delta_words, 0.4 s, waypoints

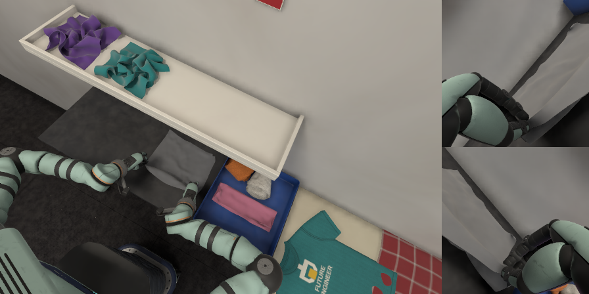R -7 903 263, 9 96 28, 32 -29 90, 0, tips 14 37 102, 17 48 104, 4 47 104. L -206 902 367, 17 95 25, -55 30 -78, 0, tips 13 -36 103, 17 -47 105, 3 -47 104. Base. Camera 1776, 10 89 45, 99 -12 0

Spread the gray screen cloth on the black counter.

R left 17 down 31 near 32 tipnear 9 tipleft 3 open 1t500507497i500493497m500498499 L left 16 down 31 near 33 tipnear 8 tipleft 5t501489496i500510496m500503499 B500500500
